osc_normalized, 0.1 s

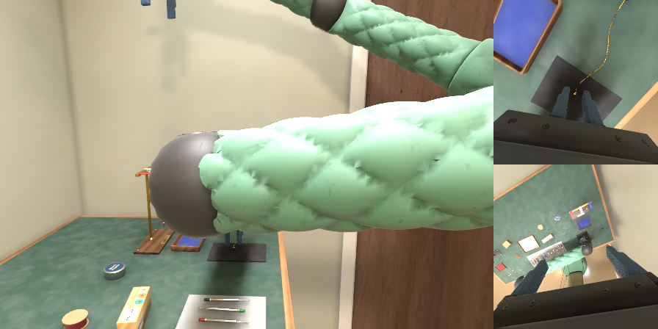R 906 -243 651, 0 0 -100, 0 -100 0, 110. L 745 -301 30, 5 -9 -99, -85 -53 1, 24. Camera 482 509 418, 26 -95 -19, -97 -26 -1

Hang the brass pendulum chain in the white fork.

[0.000, 0.000, 0.000, 0.000, 0.000, 0.000, -1.00, 0.000, 0.000, 0.000, 0.000, 0.000, 0.000, 0.56]
